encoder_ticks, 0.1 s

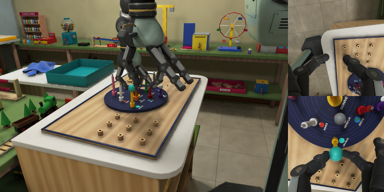R joints 100 -4 -117 73 -66 19 -24, 542 52 114, -3 -1 -100, -97 -23 3, 21, tips 0 -20 143, 23 81 144, 0 19 146, -23 89 140. L joints 140 67 -132 127 -83 17 -53, 406 360 253, 0 0 -100, 96 -28 0, 27, tips 0 23 145, 23 -103 129, 0 -22 146, -23 -103 129. Torso joints 761. Base. Camera 276 857 435, 24 -89 -40, -97 -25 -3
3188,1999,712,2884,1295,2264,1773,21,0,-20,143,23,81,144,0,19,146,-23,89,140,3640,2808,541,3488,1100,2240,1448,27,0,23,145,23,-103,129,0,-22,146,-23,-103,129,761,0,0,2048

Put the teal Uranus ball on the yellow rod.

3182,1996,708,2880,1299,2262,1771,7,0,3,133,23,81,144,0,-19,126,-23,89,140,3639,2806,541,3485,1101,2241,1446,28,0,23,144,23,-103,129,0,-22,146,-23,-103,129,761,0,0,2048
